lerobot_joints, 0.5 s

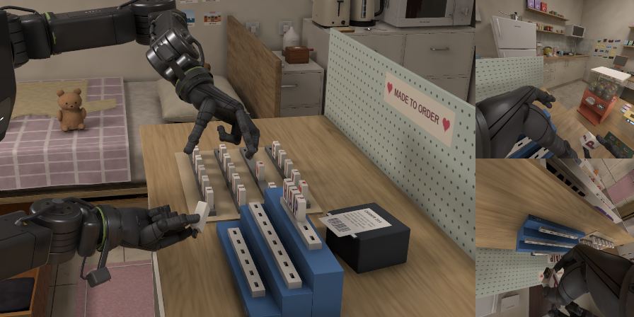R joints 49 68 -77 130 -18 -24 -52, 509 -145 194, 94 22 25, 2 71 -71, 16, tips 12 19 104, 12 57 105, 5 38 53, -9 36 47, -18 35 43. L joints 95 33 -93 111 52 -45 111, 537 -58 279, 1 -71 -70, -100 0 -2, 81, tips 12 10 103, 20 -88 105, 5 -82 106, -9 -34 55, -18 -33 50. Torso joints 767. Base. Camera 650 -930 627, -9 92 -38, 99 10 1
{"right_j1.pos": 49.2, "right_j2.pos": 68.2, "right_j3.pos": -77.2, "right_j4.pos": 130.2, "right_j5.pos": -17.8, "right_j6.pos": -24.0, "right_j7.pos": -52.5, "right_grip.pos": 19, "right_thumb_x.pos": 12.4, "right_thumb_y.pos": 19.4, "right_thumb_z.pos": 104.0, "right_index_x.pos": 12.2, "right_index_y.pos": 57.4, "right_index_z.pos": 105.3, "right_middle_x.pos": 5.3, "right_middle_y.pos": 37.7, "right_middle_z.pos": 53.0, "right_ring_x.pos": -8.9, "right_ring_y.pos": 35.8, "right_ring_z.pos": 46.8, "right_little_x.pos": -18.4, "right_little_y.pos": 34.8, "right_little_z.pos": 43.0, "left_j1.pos": 95.4, "left_j2.pos": 33.3, "left_j3.pos": -93.3, "left_j4.pos": 110.6, "left_j5.pos": 52.0, "left_j6.pos": -44.7, "left_j7.pos": 111.1, "left_grip.pos": 100, "left_thumb_x.pos": 12.3, "left_thumb_y.pos": 10.4, "left_thumb_z.pos": 103.2, "left_index_x.pos": 19.8, "left_index_y.pos": -88.0, "left_index_z.pos": 104.7, "left_middle_x.pos": 5.0, "left_middle_y.pos": -82.3, "left_middle_z.pos": 106.0, "left_ring_x.pos": -8.5, "left_ring_y.pos": -33.9, "left_ring_z.pos": 55.5, "left_little_x.pos": -18.2, "left_little_y.pos": -32.6, "left_little_z.pos": 50.4, "t1.pos": 766.7, "forward.pos": 0.0, "left.pos": 0.0, "turn_left.pos": 0.0}

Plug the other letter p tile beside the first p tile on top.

{"right_j1.pos": 49.3, "right_j2.pos": 68.2, "right_j3.pos": -77.2, "right_j4.pos": 130.1, "right_j5.pos": -17.7, "right_j6.pos": -24.0, "right_j7.pos": -52.5, "right_grip.pos": 1, "right_thumb_x.pos": 13.6, "right_thumb_y.pos": 28.5, "right_thumb_z.pos": 102.3, "right_index_x.pos": 13.5, "right_index_y.pos": 48.4, "right_index_z.pos": 103.4, "right_middle_x.pos": 5.3, "right_middle_y.pos": 37.2, "right_middle_z.pos": 53.4, "right_ring_x.pos": -8.6, "right_ring_y.pos": 35.6, "right_ring_z.pos": 46.8, "right_little_x.pos": -18.0, "right_little_y.pos": 34.8, "right_little_z.pos": 43.1, "left_j1.pos": 92.8, "left_j2.pos": 30.5, "left_j3.pos": -93.3, "left_j4.pos": 110.1, "left_j5.pos": 47.5, "left_j6.pos": -45.9, "left_j7.pos": 114.2, "left_grip.pos": 78, "left_thumb_x.pos": 12.3, "left_thumb_y.pos": -3.9, "left_thumb_z.pos": 104.2, "left_index_x.pos": 20.1, "left_index_y.pos": -75.9, "left_index_z.pos": 105.1, "left_middle_x.pos": 5.2, "left_middle_y.pos": -75.5, "left_middle_z.pos": 104.8, "left_ring_x.pos": -8.6, "left_ring_y.pos": -34.6, "left_ring_z.pos": 55.1, "left_little_x.pos": -18.0, "left_little_y.pos": -32.5, "left_little_z.pos": 50.5, "t1.pos": 766.7, "forward.pos": -0.1, "left.pos": 0.1, "turn_left.pos": 0.0}
